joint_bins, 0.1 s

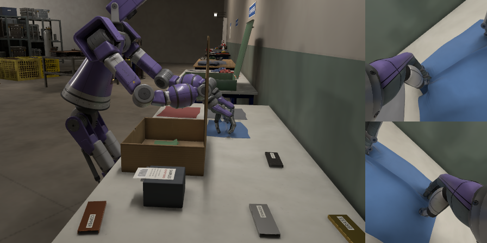R joints 57 10 -30 69 4 -63 27, 637 -130 817, 5 -8 -100, 100 0 5, 35, tips 14 20 125, 21 71 125, 4 70 125, -13 70 122. L joints 66 5 -37 57 10 -59 31, 655 73 818, 0 0 -100, -100 1 0, 0, tips 13 -45 123, 22 -51 126, 4 -49 127, -12 -47 122. Torso joints 467. Base. Camera 563 -1639 1251, -9 96 -25, 100 9 1

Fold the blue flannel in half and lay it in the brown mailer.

128 128 128 128 128 128 128 70 128 129 128 128 127 128 128 127 128 128 127 128 128 128 128 128 128 128 128 0 128 128 128 128 128 128 128 128 128 128 128 128 128 128 128 128
